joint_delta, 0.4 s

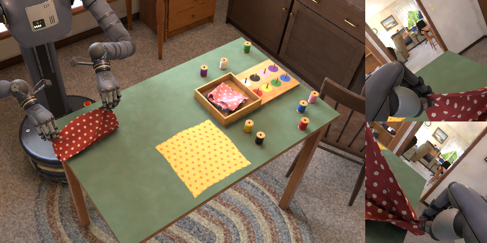R joints 50 55 -61 115 15 -54 63, 600 -204 82, 47 7 -88, 87 12 47, 0, tips 12 42 124, 17 51 126, 4 51 125, -13 47 122, -28 49 109. L joints 50 12 -42 100 13 -73 41, 636 1 147, 39 -21 -90, -89 16 -43, 0, tips 15 -44 124, 22 -52 126, 3 -48 126, -13 -47 122, -28 -49 109. Torso joints 640. Base. Camera 1648 -442 1310, -51 42 -75, 59 80 4

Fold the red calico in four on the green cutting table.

R508492500492504491493500t505524490i502486494m501493497r500500500l500501500 L520490506472512505490500t502479490i498515494m501508496r500500500l500499500 B500500500
